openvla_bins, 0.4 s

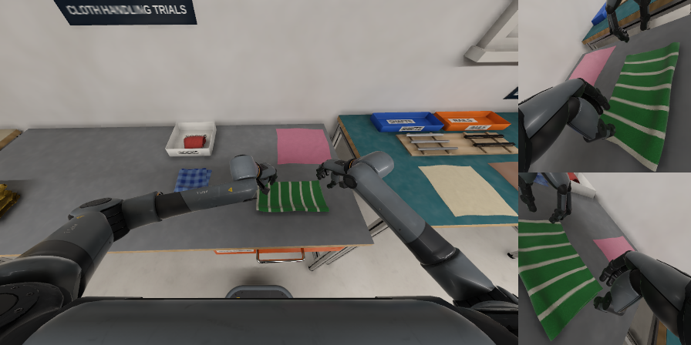R 268 33 696, 0 62 79, -43 -71 56, 32, tips 17 23 123, 26 71 125, 6 72 124, -15 73 121. L 31 51 711, 0 61 79, -64 61 -47, 29, tips 17 -23 124, 25 -69 125, 6 -70 125, -15 -69 121. Base. Head 0 52. Camera 1460, 0 -62 -79

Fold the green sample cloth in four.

138 123 117 128 111 106 89 127 120 129 129 133 129 128 131 129 128 128 128 125 133 127 129 157 165 72 128 127 129 128 127 129 128 129 129 128 128 128 128 128 128 128 128
